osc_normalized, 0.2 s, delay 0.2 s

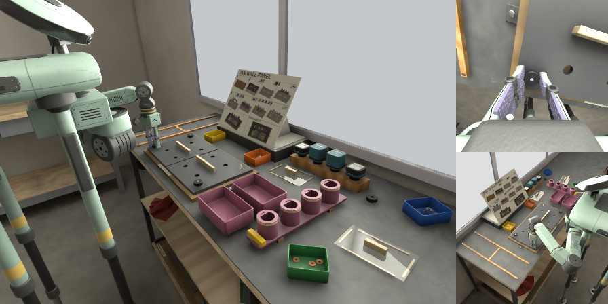R 426 212 48, 0 0 -100, 24 -97 0, 27. Base. Camera 94 -961 514, 48 77 -42, 83 -55 -7

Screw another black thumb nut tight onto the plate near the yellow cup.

[0.000, 0.000, 0.000, 0.000, 0.000, -0.011, 0.70, 0.000, 0.000, 0.000]
